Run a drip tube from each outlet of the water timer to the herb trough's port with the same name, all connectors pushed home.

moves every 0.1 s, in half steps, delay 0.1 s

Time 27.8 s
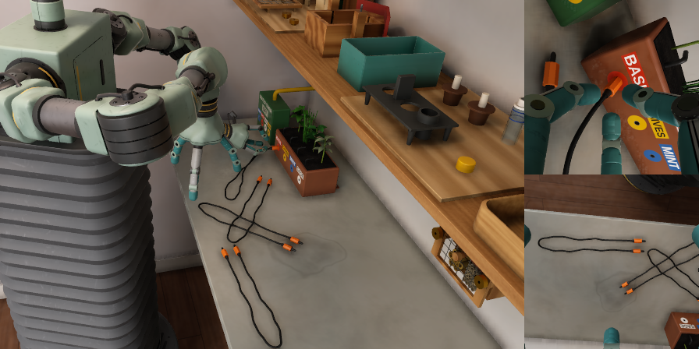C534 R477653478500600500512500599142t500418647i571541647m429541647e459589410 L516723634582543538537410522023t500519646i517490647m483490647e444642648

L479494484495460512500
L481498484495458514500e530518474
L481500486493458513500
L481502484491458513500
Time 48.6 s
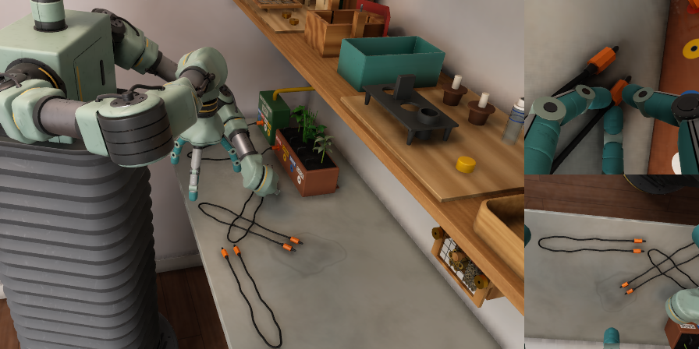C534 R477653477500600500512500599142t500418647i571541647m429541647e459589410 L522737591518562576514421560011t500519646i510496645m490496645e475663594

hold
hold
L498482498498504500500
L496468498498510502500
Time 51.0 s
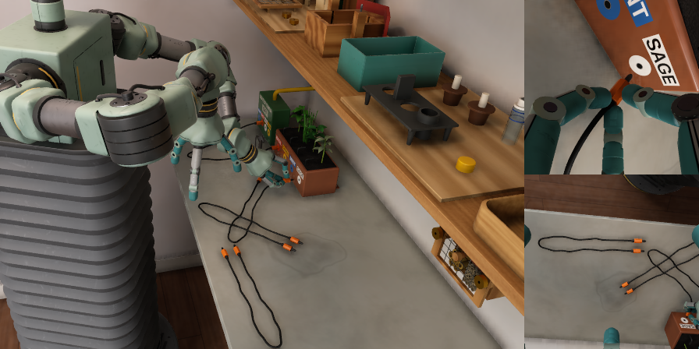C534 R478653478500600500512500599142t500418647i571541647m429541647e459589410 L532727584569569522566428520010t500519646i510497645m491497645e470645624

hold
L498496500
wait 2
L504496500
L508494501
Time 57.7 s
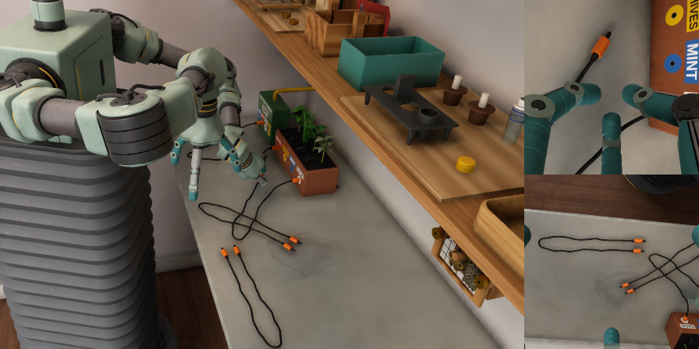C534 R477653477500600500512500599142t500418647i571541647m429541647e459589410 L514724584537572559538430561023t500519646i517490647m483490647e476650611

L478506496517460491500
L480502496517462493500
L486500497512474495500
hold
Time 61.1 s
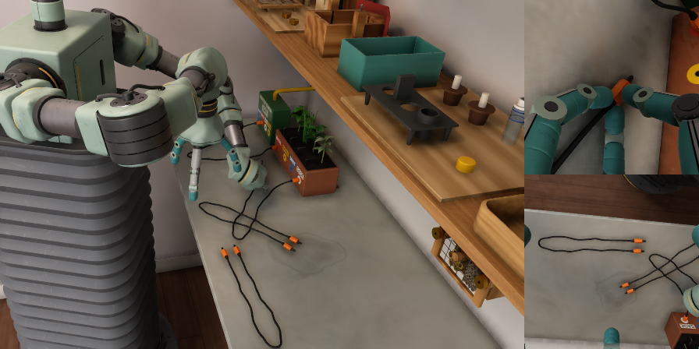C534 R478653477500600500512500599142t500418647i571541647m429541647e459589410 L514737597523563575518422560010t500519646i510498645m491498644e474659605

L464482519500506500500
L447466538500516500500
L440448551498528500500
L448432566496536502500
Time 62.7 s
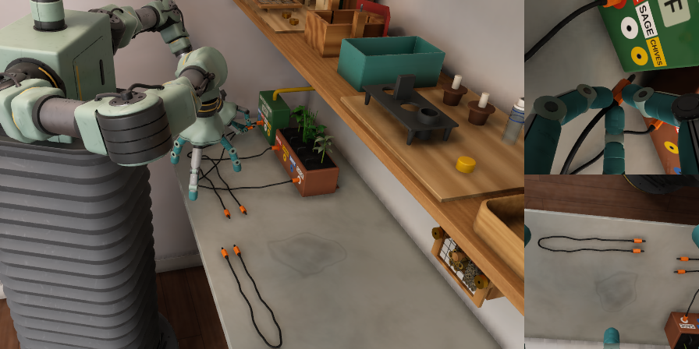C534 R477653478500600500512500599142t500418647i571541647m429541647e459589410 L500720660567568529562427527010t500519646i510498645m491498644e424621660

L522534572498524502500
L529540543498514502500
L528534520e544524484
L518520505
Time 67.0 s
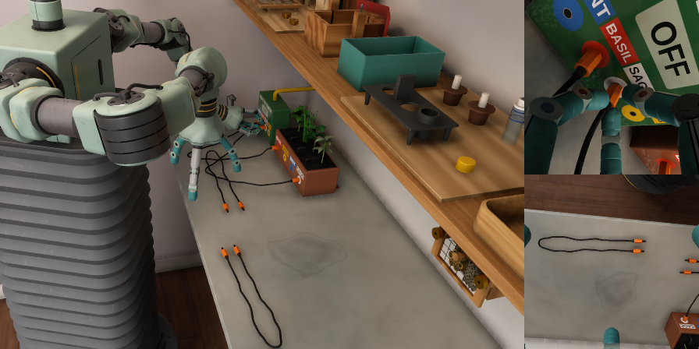C534 R477653478500600500512500599142t500418647i571541647m429541647e459589410 L513727672587542526540409513011t500519646i510495645m491494644e434638654

hold
Li488499495m511500495
hold
hold
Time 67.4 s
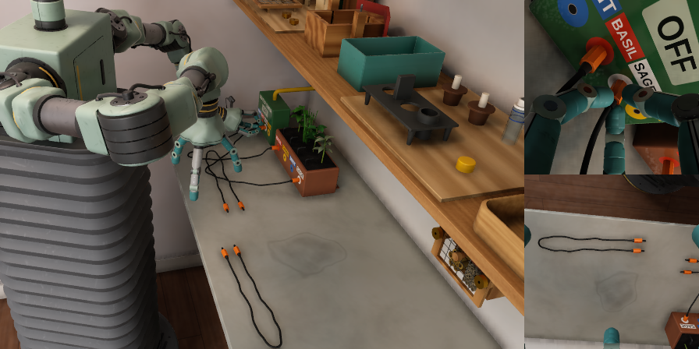C534 R478653478499600500512500599142t500418647i571541647m429541647e459589410 L512728671587541527539409512010t500519646i510499644m491499644e434639654

Li508491503m492491503
Li509490503m490489503
Li510489503m489489503
L494496498i508491502m495496501
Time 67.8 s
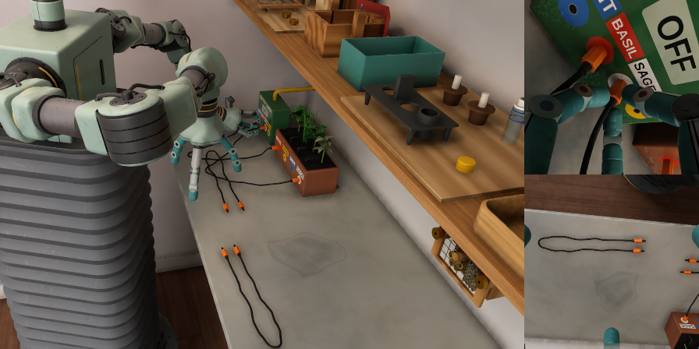C534 R478653478500600500512500599142t500418647i571541647m429541647e459589410 L512729671587541527539409512020t500519646i515493646m485490646e433639654

L488482495i506492501m500501500
L479462490i504494501
L466440479500500506500
L457426466497500512500i501499501
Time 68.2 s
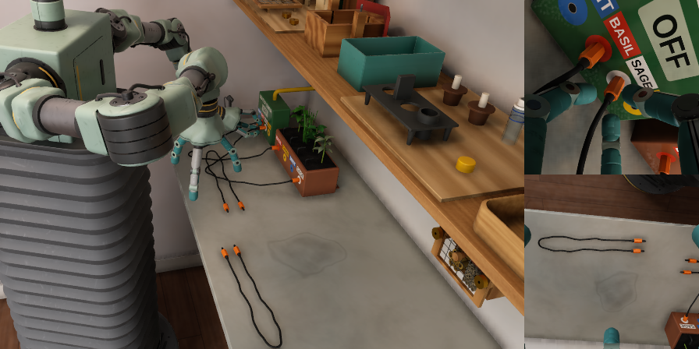C534 R478653478499600500512500599142t500418647i571541647m429541647e459589410 L509725670587542527540409512027t500519646i520486647m482490647e430634657

L454426452494506524500i498503500
L455436442491512531500i496505499
L457450432491520535500
L460460424491528533500
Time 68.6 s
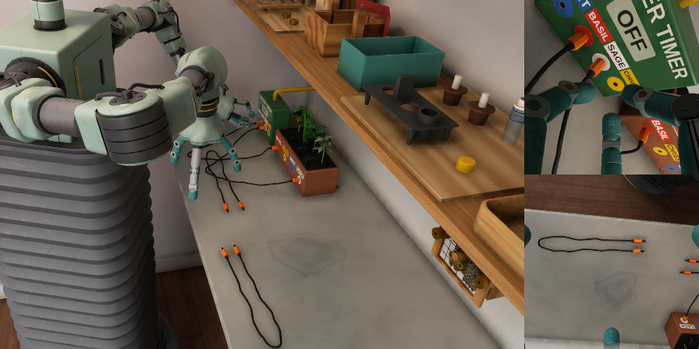C534 R477652478500600500512500599142t500418647i571541647m429541647e459589410 L502715664582553524551415514026t500519646i519487647m483490647e422622661

L467468419494536528500
L471474415496542520500i499501500
L477484414499544516500
L479492414499544512500
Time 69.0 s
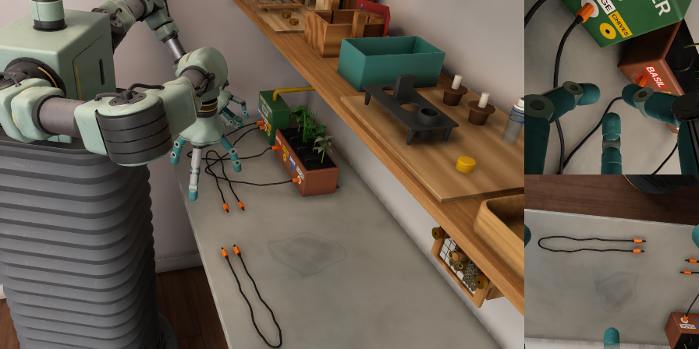C534 R477653478500600500512500599142t500418647i571541647m429541647e459589410 L496710649574567506567426506024t500519646i517490647m483490647e413614663

L485494412499546508500
L485496412502546504500
L487496411502546502500
L487498411500546500500
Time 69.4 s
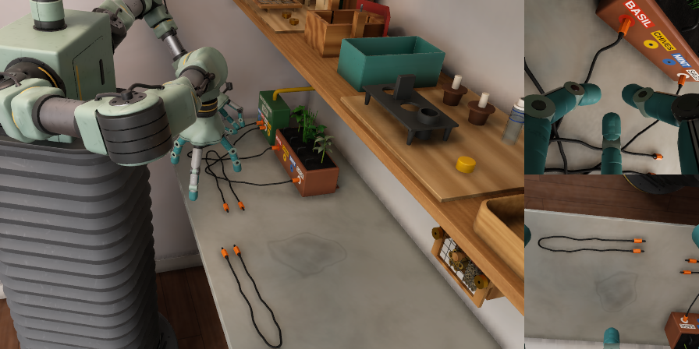C534 R478653478500600500512500599142t500418647i571541647m429541647e459589410 L493709631568572484570431483023t500519646i517490647m483490647e413613663

L489498411498546498500
L491498411498546498500
L491498411498546496500
L493500411496546496500
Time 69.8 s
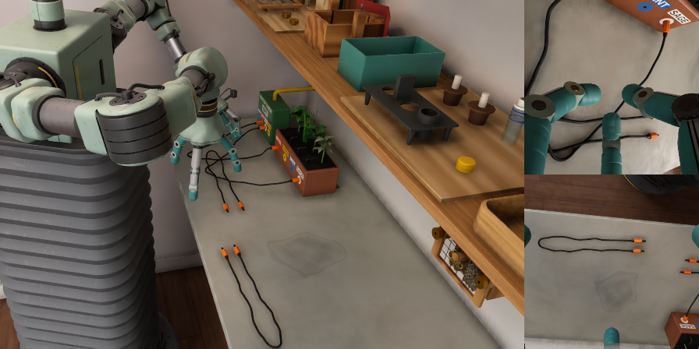C534 R478653478500600500512500599142t500418647i571541647m429541647e459589410 L491709617562572468563430467023t500519646i517490647m483490647e415615663

L495506411496546496500
L499516414494544496500
L503526416494544496500
L504538422494546496500e568544478
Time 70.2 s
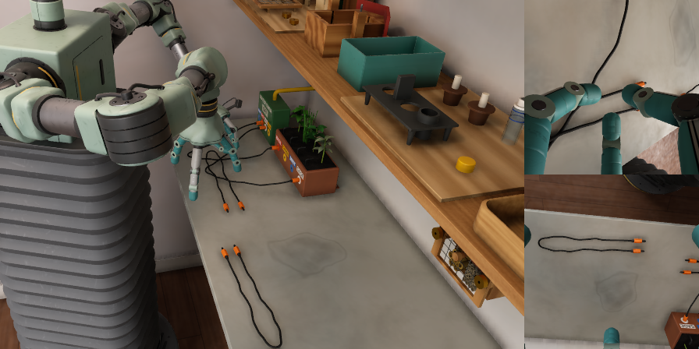C534 R477653478500600500512500599142t500418647i571541647m429541647e459589410 L491710601552569450550427453023t500519646i517490647m483490647e421619662

L506548428494546496500e573554470
L510554433492544495500e573556466
L509552439492540495500
L508546449494534496500
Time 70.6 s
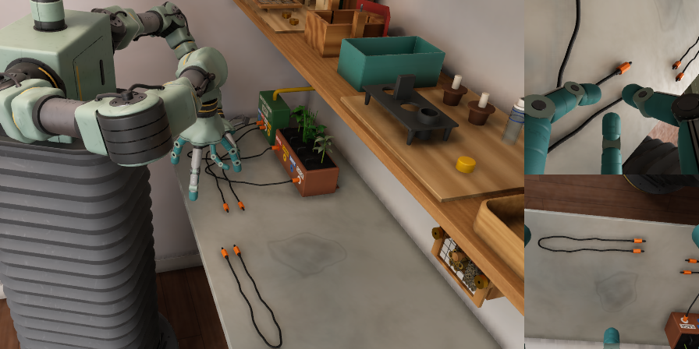C534 R478653478500600500512500599142t500418647i571541647m429541647e459589410 L492718587538565434533424444023t500519646i517490647m483490647e433628657

L503528466496522496500
L501512484
hold
hold
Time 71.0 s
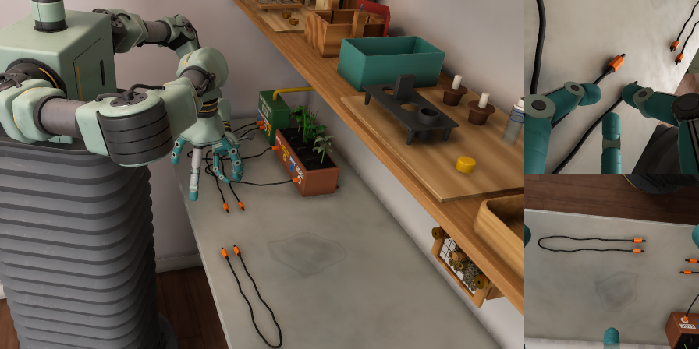C534 R478653478500600500512500599142t500418647i571541647m429541647e459589410 L493725580528562427522422442023t500519646i517490647m483490647e440635652

hold
L505504484
L513512467
L521520446500502500500
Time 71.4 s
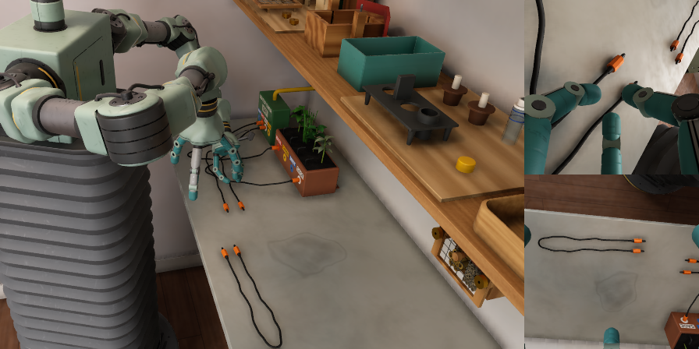C534 R477652478500600500512500599142t500418647i571541647m429541647e459589410 L493725580528562427522422442023t500519646i517490647m483490647e440635652

L525526436
L523532440
L518538453
L508538473
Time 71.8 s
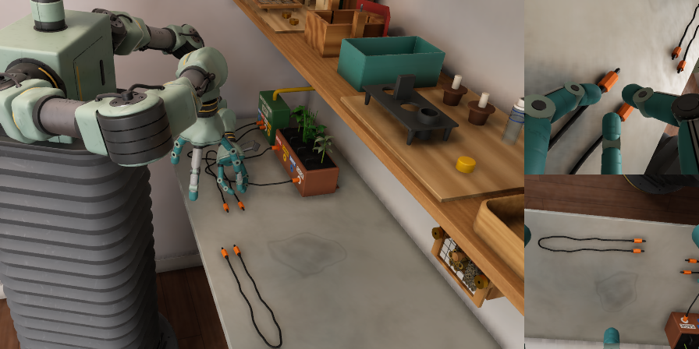C534 R478653478500600500512500599142t500418647i571541647m429541647e459589410 L498730570527562427522422442023t500519646i517490647m483490647e447641647

L503532486
L499520494
hold
hold
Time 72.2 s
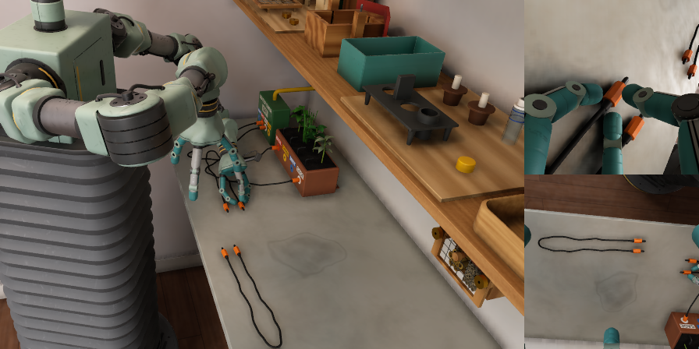C534 R477652478500600500512500599142t500418647i571541647m429541647e459589410 L499736566528562427522422442021t500519646i516493646m483493646e448647643

Li501496501m500497501
L498502498m500496501
Li489504499m511504499
Li481508491m518508491
Li483507492m516507492
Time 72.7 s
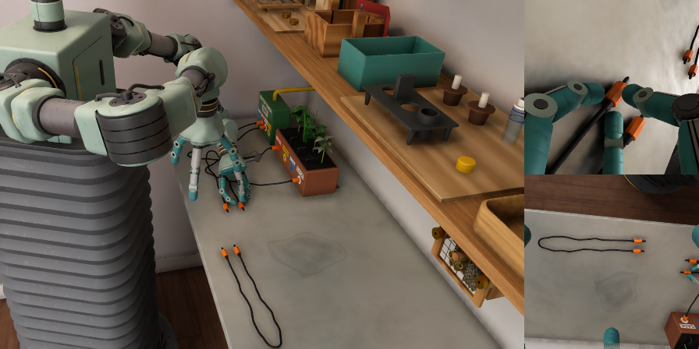C534 R478653478500600500512500599142t500418647i571541647m429541647e459589410 L499736566528562427522422442014t500519646i512495646m488495646e449648643

Li487505492m513505492
Li488501494m512501494
Lm512500495
hold
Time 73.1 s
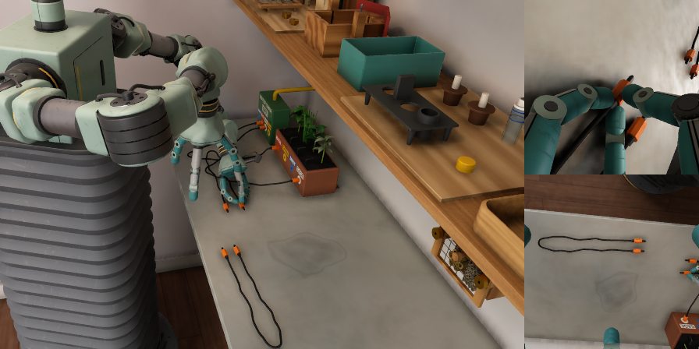C534 R478653478499600500512500599142t500418647i571541647m429541647e459589410 L499737566527562427522422442009t500519646i509499644m490499644e449648643

Lm512501495
hold
hold
L500480506502496500500
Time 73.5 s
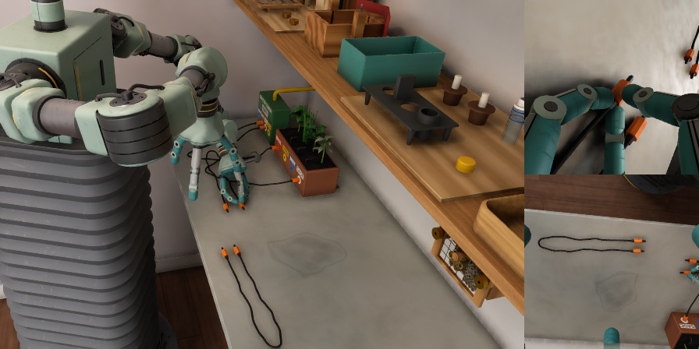C534 R478653478500600500512500599142t500418647i571541647m429541647e459589410 L499737566528562427522422442009t500519646i509498644m490498644e448648643

L501462512502490502500
L501448516506480502500
L499444518506468502500
L500444522508460505500
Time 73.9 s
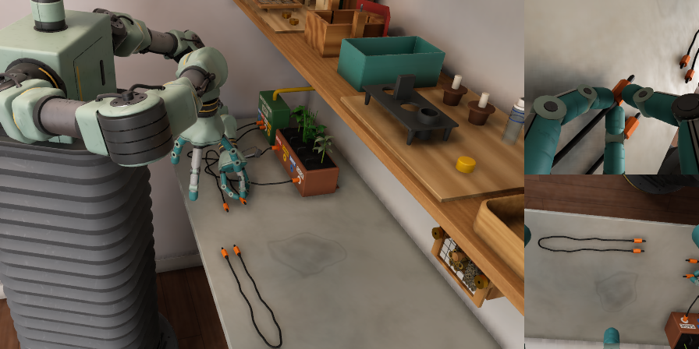C534 R478653478500600500512500599142t500418647i571541647m429541647e459589410 L500731569532564430527423442009t500519646i509498644m490498644e447641647

L502446528508458505500
L503454534508458505500
L505464539508458505500
L508476543505458506500
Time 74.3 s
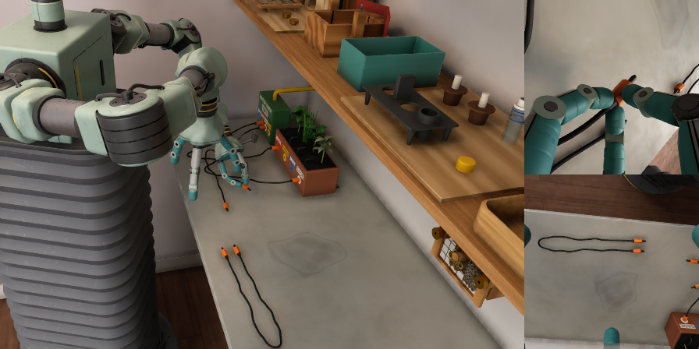C534 R477653478500600500512500599142t500418647i571541647m429541647e459589410 L500723573545568442542426447009t500519646i509498644m490498644e443636651

L510484545505458506500
L512490547505458506500
L512492547505458506500
L512494547503456506500
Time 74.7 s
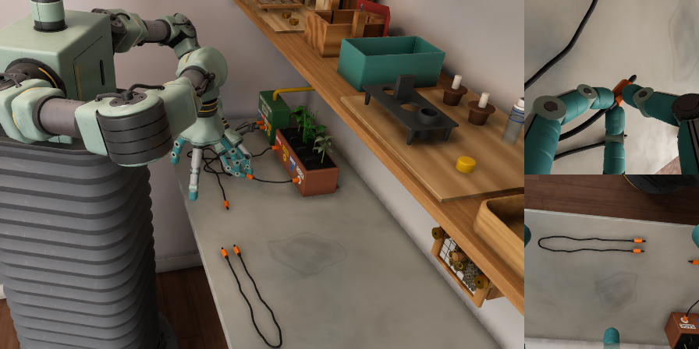C534 R478653478500600500512500599142t500418647i571541647m429541647e459589410 L503720582556571458557430458009t500519646i509498644m490498644e440634653

L512494547504456504500
L514494547504456504500
L514494545504458504500
L516494546503458506500
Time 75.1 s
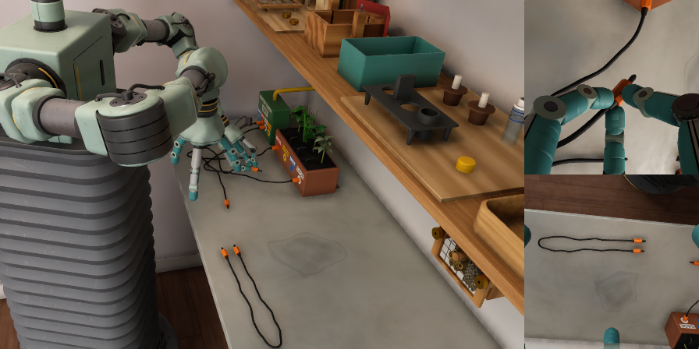C534 R478653478500600500512500599142t500418647i571541647m429541647e459589410 L506720591562574475569433473009t500519646i509498644m490498644e438634654

L516494546502458504500
L518494546502456504500
L516496546500456502500
L518496546500456500500
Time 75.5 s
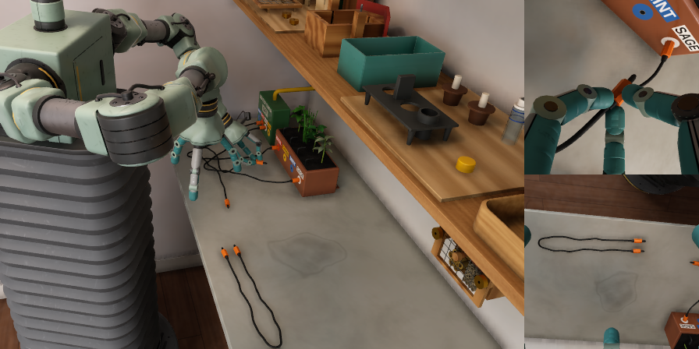C534 R478653478500600500512500599142t500418647i571541647m429541647e459589410 L509719601564576493576435492009t500519646i509498644m490498644e439634653

L518498546500458498500
L523502542502458494500
L525512540503460488500
L531524537505470484500
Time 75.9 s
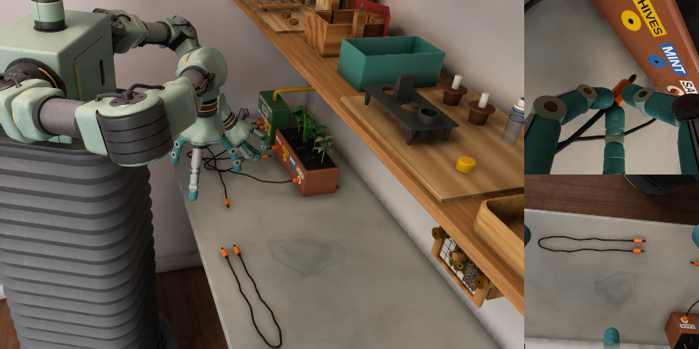C534 R477653478500600500512500599142t500418647i571541647m429541647e459589410 L514720610564575512574434515009t500519646i509498644m490498644e441638651

L535534535505482484500
L536536527
L529532516502498494500
L517520507
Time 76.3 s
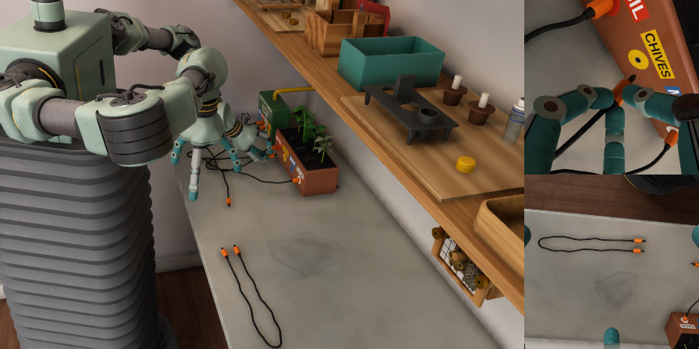C534 R478653478500600500512500599142t500418647i571541647m429541647e459589410 L519725616568570521567429521009t500519646i509498644m490498644e443642648

L506508502
hold
hold
L498496498
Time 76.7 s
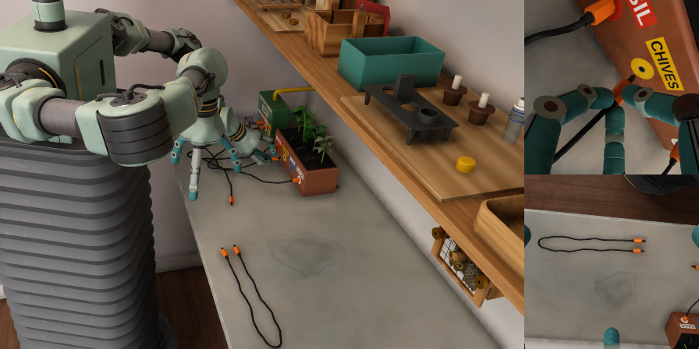C534 R478653478500600500512500599142t500418647i571541647m429541647e459589410 L522728617569569522566428521009t500519646i509498644m490498644e444644647

hold
hold
L498496496
hold
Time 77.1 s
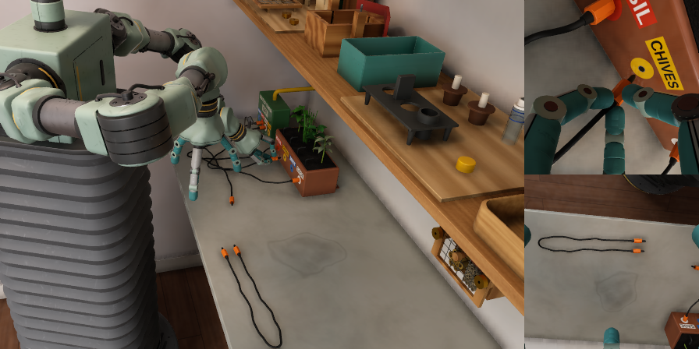C534 R478653478500600500512500599142t500418647i571541647m429541647e459589410 L522728617569569521566428520009t500519646i509498644m490498644e444644647

hold
hold
L506496500
L516496503
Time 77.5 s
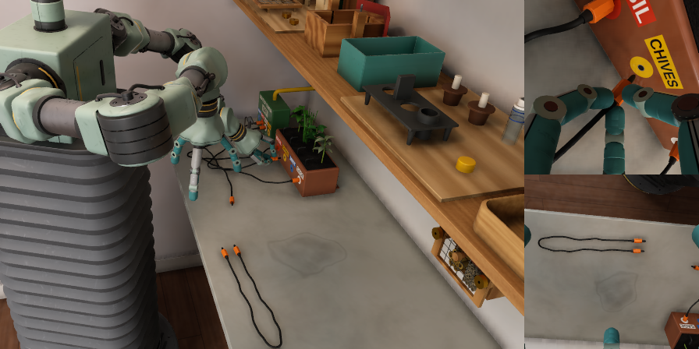C534 R478653478500600500512500599142t500418647i571541647m429541647e459589410 L522728617569569521566428520009t500519646i509498644m490498644e444644647

L522496504
L520496504
L512496503
hold
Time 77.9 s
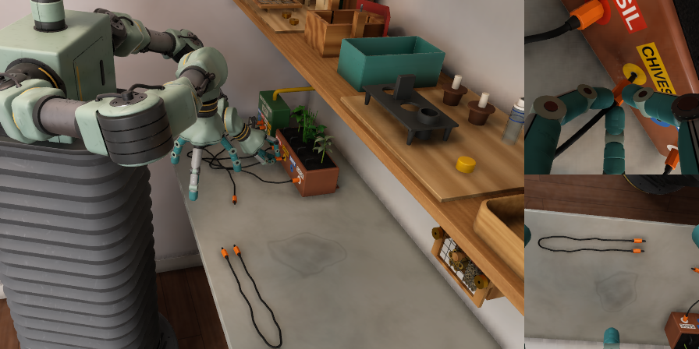C534 R478653478500600500512500599142t500418647i571541647m429541647e459589410 L526728618569569521566428520009t500519646i509498644m490498644e446644646

hold
hold
hold
hold
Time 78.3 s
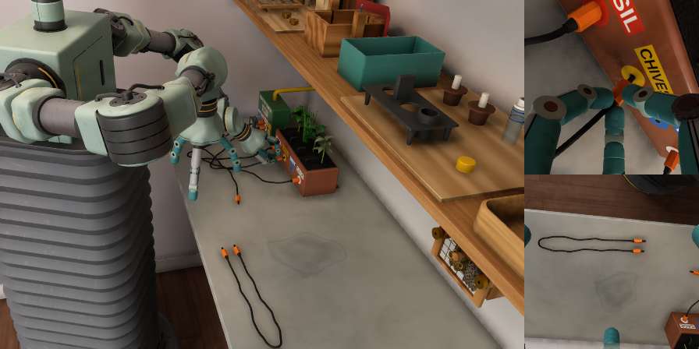C534 R477653478500600500512500599142t500418647i571541647m429541647e459589410 L526728618569569521566428520009t500519646i509498644m490498644e446644646

hold
hold
hold
hold
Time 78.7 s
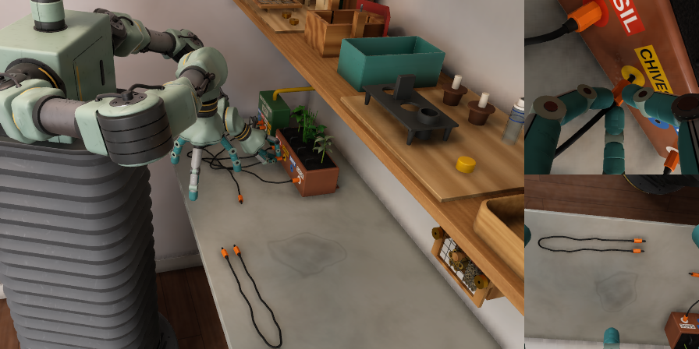C534 R477653478500600500512500599142t500418647i571541647m429541647e459589410 L526728618569569521566428520009t500519646i509498644m490498644e446644646

hold
hold
hold
L504494502
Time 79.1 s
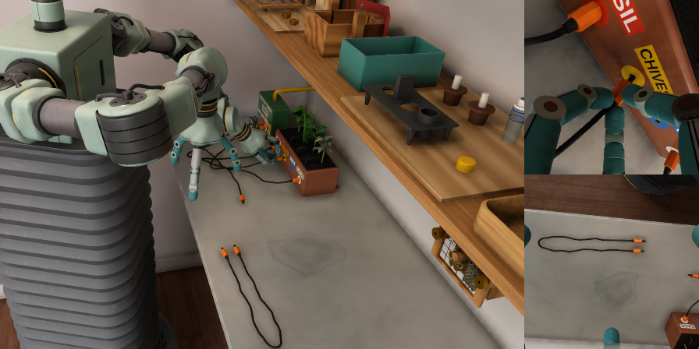C534 R477653478500600500512500599142t500418647i571541647m429541647e459589410 L526728618569569521566428520009t500519646i509498644m490498644e446644646

L510490505
L516488505
L518486505
L520488506500500494500
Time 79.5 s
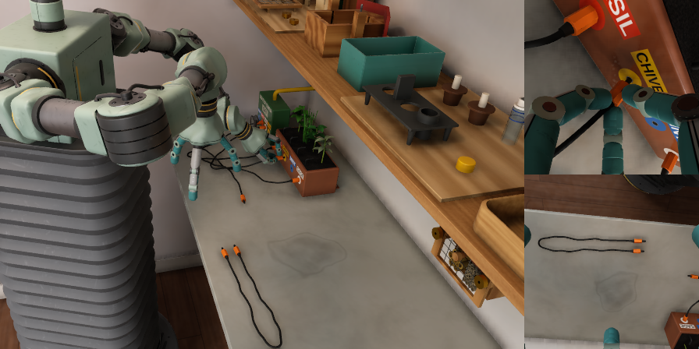C534 R477652478500600500512500599142t500418647i571541647m429541647e459589410 L527727619568570521567428521010t500519646i509496644m491496644e446644646

L521490508503500488500
L518494505508500477500
L516496505511500467500i488505493
L514498505513500459500i488507493m511507494
